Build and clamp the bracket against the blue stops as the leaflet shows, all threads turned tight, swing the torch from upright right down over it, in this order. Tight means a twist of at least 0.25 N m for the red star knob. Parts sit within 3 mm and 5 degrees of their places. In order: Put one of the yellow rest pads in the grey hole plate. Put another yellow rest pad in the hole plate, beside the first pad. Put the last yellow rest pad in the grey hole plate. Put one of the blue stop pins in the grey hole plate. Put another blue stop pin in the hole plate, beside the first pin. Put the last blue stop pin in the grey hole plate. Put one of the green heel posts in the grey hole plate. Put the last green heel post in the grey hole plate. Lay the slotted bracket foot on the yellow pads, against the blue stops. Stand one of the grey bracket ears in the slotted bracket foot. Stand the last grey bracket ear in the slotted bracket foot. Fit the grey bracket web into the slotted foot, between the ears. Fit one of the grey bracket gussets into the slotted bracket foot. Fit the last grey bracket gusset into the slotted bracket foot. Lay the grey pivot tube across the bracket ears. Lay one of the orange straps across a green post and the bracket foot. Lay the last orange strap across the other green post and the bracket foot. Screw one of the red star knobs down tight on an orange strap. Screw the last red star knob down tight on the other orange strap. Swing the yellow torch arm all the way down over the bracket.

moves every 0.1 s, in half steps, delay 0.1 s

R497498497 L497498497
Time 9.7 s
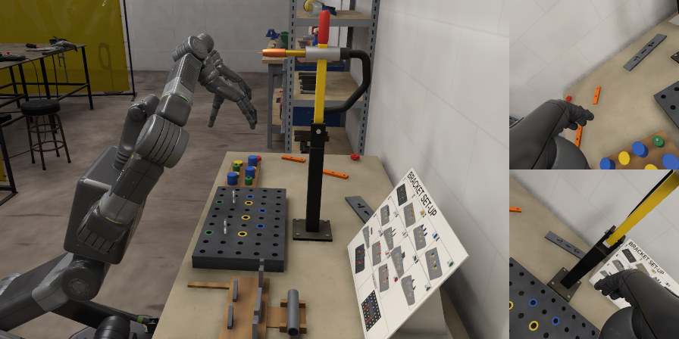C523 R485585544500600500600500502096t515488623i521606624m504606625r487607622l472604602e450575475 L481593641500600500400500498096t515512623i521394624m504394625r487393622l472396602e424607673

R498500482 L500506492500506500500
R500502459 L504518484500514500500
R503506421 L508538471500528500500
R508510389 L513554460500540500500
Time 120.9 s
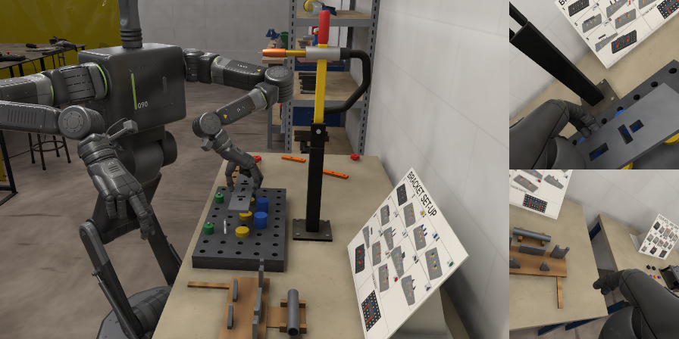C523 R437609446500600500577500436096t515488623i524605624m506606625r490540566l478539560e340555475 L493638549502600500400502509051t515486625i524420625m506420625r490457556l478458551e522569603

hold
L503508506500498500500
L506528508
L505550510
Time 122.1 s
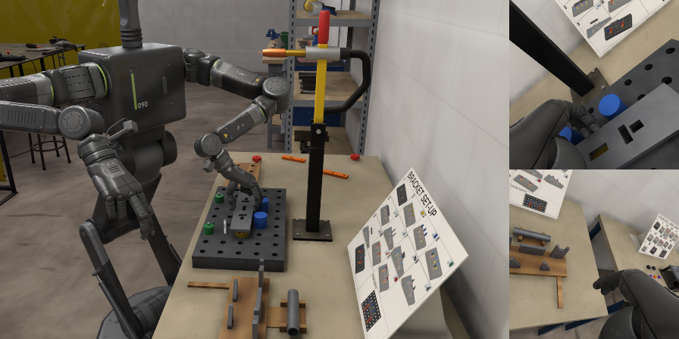C523 R437609446500600500577500436096t515488623i524605624m506606625r490540566l478539560e340555475 L494654549502600500400502508051t515486625i524420625m506420625r490457556l478458551e520578603

L502492504
L503492506499500501500
L505494510499500504500
L506494511
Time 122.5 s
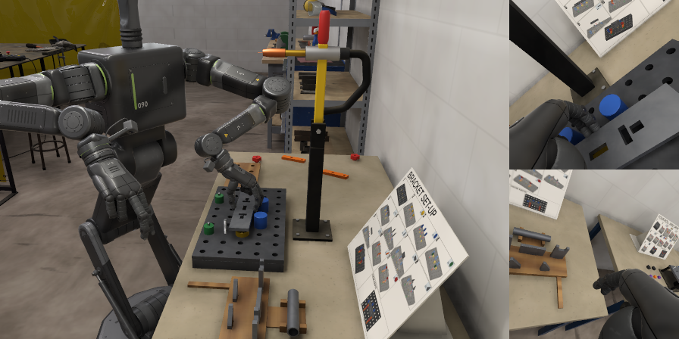C523 R437609446500600500577500436096t515488623i524605624m506606625r490540566l478539560e340555475 L494654550502600500400502508051t513486624i525419625m507419626r490457556l478458551e520578603

L506496508
L503498506
L500500503
L500502503
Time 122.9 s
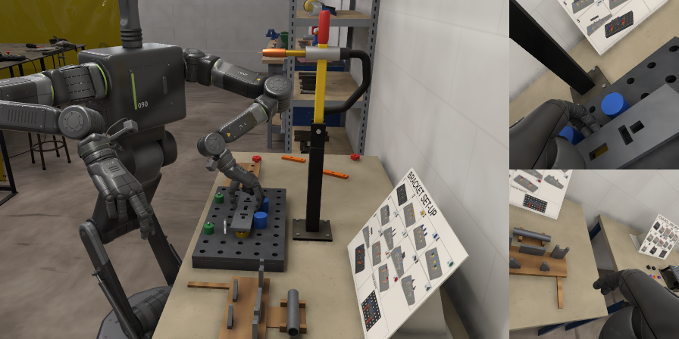C523 R437609446500600500577500436096t515488623i524605624m506606625r490540566l478539560e340555475 L495655551500600500400500508051t514486624i524419625m507419626r490457556l478458551e521578605

L500502503
L500500503t505457486
L500498503
hold
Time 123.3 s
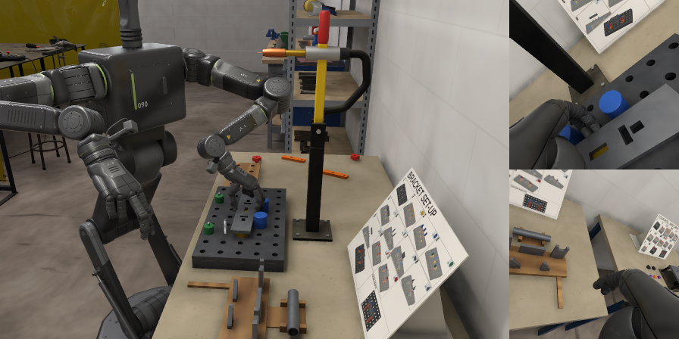C523 R437609446500600500577500436096t515488623i524605624m506606625r490540566l478539560e340555475 L495657551500600500400501508051t514486624i524419625m507419626r490457556l478458551e520579605

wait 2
L499492501
L499490501499498501500
L499490501497496500500
L499496501t506457486
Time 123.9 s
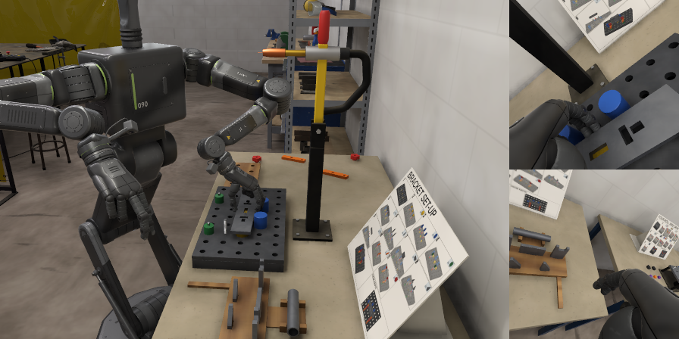C523 R437609446500600500577500436096t515488623i524605624m506606625r490540566l478539560e340555475 L495657551500600499400500507051t514486624i525419625m507419626r490457556l478458551e520580605

L499498501
L499498501500500500500
hold
hold
L500492503
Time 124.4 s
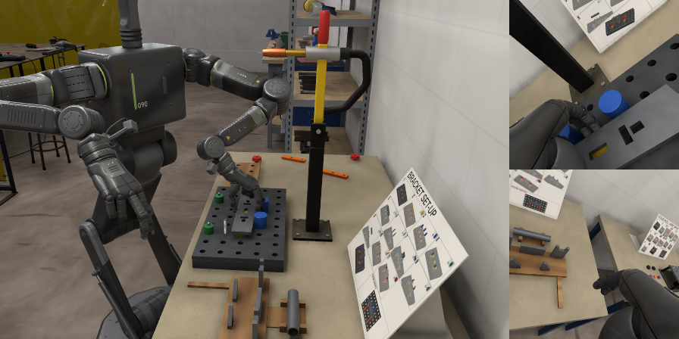C523 R437609446500600500577500436096t515488623i524605624m506606625r490540566l478539560e340555475 L495657551501600499400501507051t514486624i524419625m507419626r490457556l478458551e520580605

hold
hold
hold
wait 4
R491496483t500503501i500494501m500497500 L499500501t504468492i498516497m499516496
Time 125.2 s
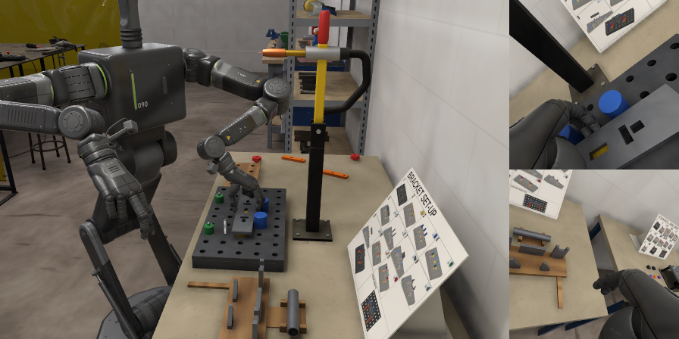C523 R437609446500600500577500436096t515488623i524605624m506606625r490540566l478539560e340555475 L495657551501600499400501507051t515486624i525419625m507419626r490457556l478458551e520580605

R482496464t500509501i500488501m500491500 L499502501t501491499i499505500m500505499
R477496451t500512501i500486501m500488500 L499502501t500501500i500499500m500499500
R479496455t500511501i500488500m500488500 Lt500501500i500498500m500499500
R488496472t500511500i500489500m500488500 Lt500501500i500498500m500498500
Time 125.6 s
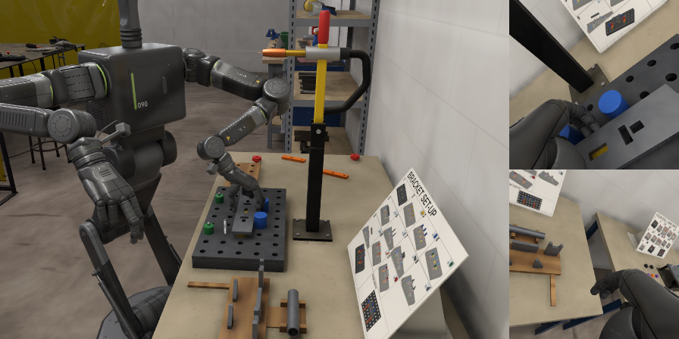C523 R434609439500600500577500436082t515498624i524592626m506596625r490540566l478539560e339555475 L495657550501600499400501507055t514488624i524418626m507418626r490457556l478458551e520580605

Rt500512500i500489500m500488500 Lt501502500i500498500m500498500
Rt500511500i500489500m500488500 Lt501506500i500494500m500494500r500501502l500501501
Rt500511500i500489500m500488500 L500496503t501509500i500491500m500491500r500502504l500502504
Rt500510500i500488500m501488500 L502476504t500506500i500494500m499494500r501503505l501503504
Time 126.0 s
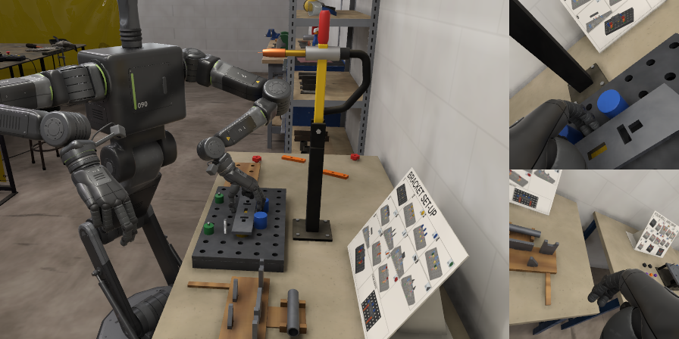C523 R433609437500600500577500436055t515511625i524579626m506582625r490540566l478539560e339555475 L495657550500600499400501507063t515492624i524413626m507413626r490458557l478458551e520580605

Rt500510500i500487500m501488500 L503452506t500495500i499504500m499504500r500502509l501502508
Rt500510500i500494500m500488500 L516422515500496500500t500488500i499511500m499512500e519452518
Rt500510500i500495500m500495500 L535406530500494500500t500488500i499511500m500512500
Rt500502500m500498500 L564416555500488500500t500489500i500511500m500512500
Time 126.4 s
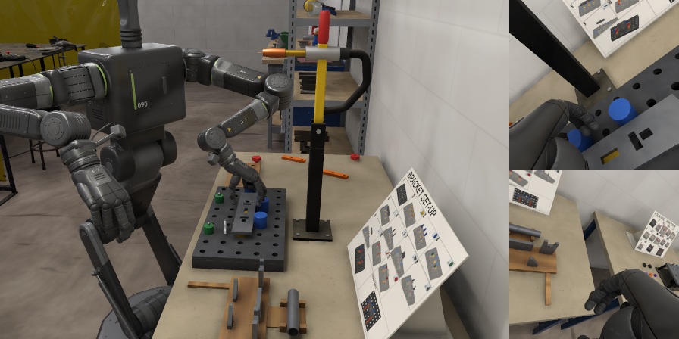C523 R433609437500600500577500436028t515524625i524566626m506566625r490540566l478539560e339556475 L497645552501600499400501505052t515486624i523418626m506419626r490460566l478461559e523573609

Rt501509497i499493498m500495498r500500499l501501499 L587442577501484499500t500498500i500502500m500502500e534452604
Rt500502500i500499500m500497500r500501500l501500500 L603472589503482500500t501485497i500508499m500508498r500499498l500500498e527462619
Rt500507499i500497499m500497499r500501500 L609484592501480499500t500499500i500504500m500504500r500499500l501500500e519468625
Rt501513496i499494498m500495498r500500498l500500498 L611490589500480500500t500499500i500502500m500502500r501500500e508476626
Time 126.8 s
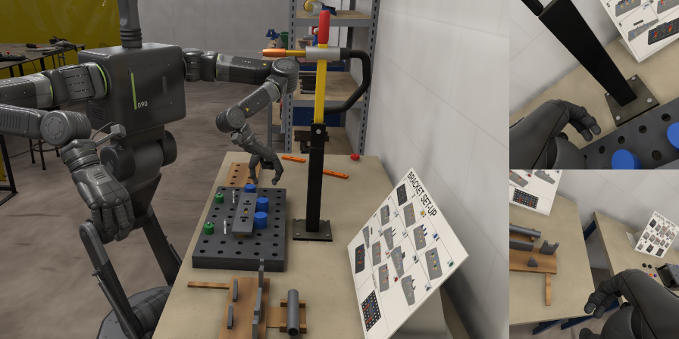C523 R433609437500600500577500436019t516529624i523562625m506564625r490540566l479539560e339555475 L513638566501600500400501495037t515477624i523425625m506426625r490460565l478461559e528566624

Rt499500500i500502500m500501500r500499500l499500500 L614490583500480500500t501488498i499508499m500508499r500500499l501500499e499478617
Rm500502501l500500501 L621490576501480499500t500501500i500501500m500501500r500501500l500500501e493478603
Rt499492503r500500502l500500501 L625492566501480499500t500493499i500505499m500504499r500500499l500500499e490482581
L630490554501480499500t499508502i501497501m500496501r500500501l500500501
